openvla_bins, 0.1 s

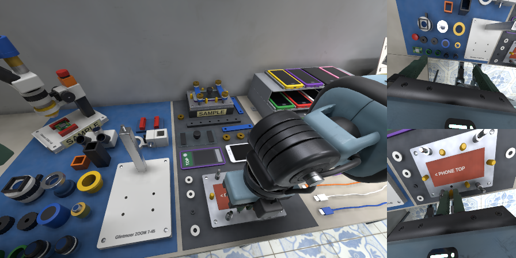R 113 169 326, -1 70 71, 99 -10 11, 10. L -305 32 178, -1 70 71, 100 -2 3, 110. Base. Camera 414, 0 -71 -71

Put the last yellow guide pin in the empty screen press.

128 130 130 128 128 128 0 128 128 128 128 128 128 255 128 128 128
